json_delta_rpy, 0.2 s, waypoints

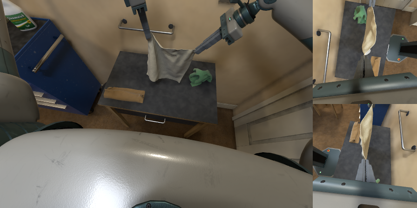R 594 -118 1084, 0 56 -83, 100 -1 0, 2. L 589 119 1138, 4 -19 -98, -96 -29 1, 2. Base. Camera 116 8 1471, 41 6 -91, 15 -99 0

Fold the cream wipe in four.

{"right": {"position": {"x": -3.3, "y": -4.6, "z": 22.0}, "rotation": {"roll": -16.9, "pitch": 0.2, "yaw": 0.2}, "grip": 0.02}, "left": {"position": {"x": 2.0, "y": 0.3, "z": -20.0}, "rotation": {"roll": -0.8, "pitch": -0.9, "yaw": -12.7}}, "base": {"forward": 0.1, "left": 0.0, "turn_left": 0.0}}
